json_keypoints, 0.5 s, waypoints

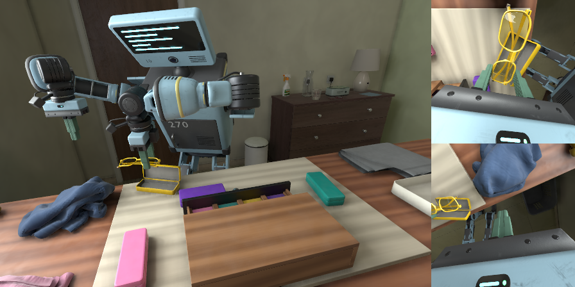R 461 -278 1037, 0 0 -100, 21 -98 0, 0. L 445 -35 951, -13 -3 -99, -98 -15 13, 45. Base. Camera 1032 321 1277, -90 -19 -39, -19 98 -5
{"right": {"points": [461.2, -277.6, 1157.3, 458.7, -268.1, 1037.3, 462.8, -287.7, 1037.3]}, "left": {"points": [460.8, -31.3, 1069.8, 413.7, -39.9, 955.1, 477.2, -30.2, 946.6]}, "base": [0.0, 0.0, 0.000]}

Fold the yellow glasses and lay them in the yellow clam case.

{"right": {"points": [461.5, -277.7, 1157.3, 458.9, -268.0, 1037.3, 463.0, -287.9, 1037.3]}, "left": {"points": [462.3, -51.8, 1057.3, 415.9, -38.7, 943.4, 475.1, -41.1, 934.7]}, "base": [0.1, 0.2, 0.000]}
